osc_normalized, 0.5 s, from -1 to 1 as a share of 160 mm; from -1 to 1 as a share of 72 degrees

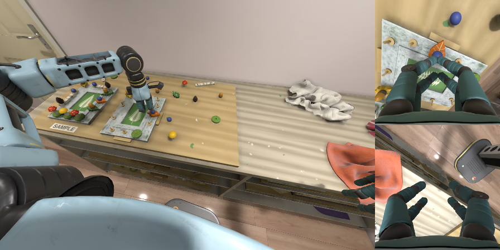R 312 -400 970, 0 0 -100, -68 74 0, 42, tips 19 -29 131, 19 29 131, -19 29 131, -19 -29 131. L 452 323 925, 0 0 -100, -87 -50 0, 0, tips 18 6 132, 19 -7 132, -19 -6 131, -19 8 131. Base. Head 18 53. Camera 123 23 1342, 57 19 -80, 31 -95 0

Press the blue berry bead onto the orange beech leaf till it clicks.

[-0.006, -0.005, 0.000, 0.000, 0.000, 0.000, 0.24, 0.000, 0.000, 0.000, 0.000, 0.000, 0.000, 0.000, 0.000, 0.000, 0.000, 0.000, 0.000, -0.007, -0.001, -0.104, 0.000, 0.000, 0.000, 1.00, -0.001, -0.048, -0.023, 0.000, 0.070, -0.035, 0.000, 0.069, -0.036, 0.000, -0.059, -0.030, 0.000, 0.000, 0.000, 0.000, 0.000]
